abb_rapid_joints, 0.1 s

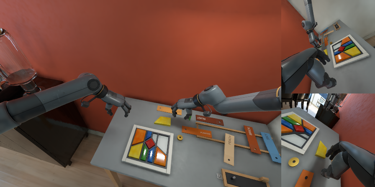R joints 87 59 -132 83 6 26 74, 581 -198 78, -2 -2 -100, 39 92 -3, 42, tips 17 18 124, 26 76 125, 6 76 125, -13 40 66. L joints 44 63 -50 109 98 -60 -44, 521 136 155, 0 -1 -100, -6 100 -1, 59, tips 16 -9 123, 27 -84 125, 6 -84 125, -13 -40 66. Torso joints 724. Base. Camera 132 4 683, 71 4 -70, 5 -100 0
T_ROB_R: MoveAbsJ [87.0,58.9,-132.5,82.8,6.2,25.7,74.4], vmax, fine, tool0;
T_ROB_R: g_MoveTo 41.8;
T_ROB_R: Set_thumb [16.9,17.8,123.8];
T_ROB_R: Set_index [26.2,76.1,124.8];
T_ROB_R: Set_middle [5.6,76.0,124.5];
T_ROB_R: Set_ring [-13.1,40.4,66.4];
T_ROB_L: MoveAbsJ [43.7,63.3,-50.3,108.7,98.4,-59.5,-44.5], vmax, fine, tool0;
T_ROB_L: g_MoveTo 59.1;
T_ROB_L: Set_thumb [16.5,-8.6,123.4];
T_ROB_L: Set_index [26.9,-83.9,124.5];
T_ROB_L: Set_middle [5.6,-84.4,124.6];
T_ROB_L: Set_ring [-13.1,-40.0,66.4];
Set_torso [724.3];
Set_base [0.0,0.0,0.0];

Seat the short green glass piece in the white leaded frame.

T_ROB_R: MoveAbsJ [80.9,57.5,-129.0,69.8,6.3,33.4,73.5], vmax, fine, tool0;
T_ROB_R: g_MoveTo 41.1;
T_ROB_R: Set_thumb [16.8,18.3,123.8];
T_ROB_R: Set_index [26.2,76.0,124.0];
T_ROB_R: Set_middle [5.6,76.2,124.3];
T_ROB_R: Set_ring [-13.5,40.4,66.5];
T_ROB_L: MoveAbsJ [43.8,63.3,-50.4,108.6,98.4,-59.6,-44.5], vmax, fine, tool0;
T_ROB_L: Set_thumb [16.6,-8.5,123.4];
T_ROB_L: Set_index [26.5,-83.7,124.5];
T_ROB_L: Set_middle [5.6,-84.6,124.6];
T_ROB_L: Set_ring [-13.3,-40.2,65.7];
